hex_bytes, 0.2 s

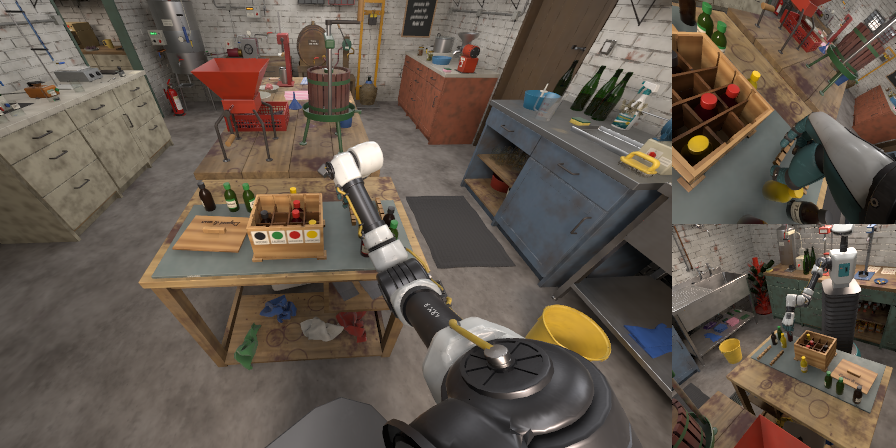R 28 479 647, 0 100 0, -33 0 95, 19, tips 15 23 125, 15 70 126, 6 43 74, -10 40 66, -22 39 59. Base. Head -35 40. Camera 663, 1 67 74, 100 -2 0

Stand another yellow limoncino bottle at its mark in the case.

60278B813800800800CE4800800800800800800800800800800800800800800800800800800800800
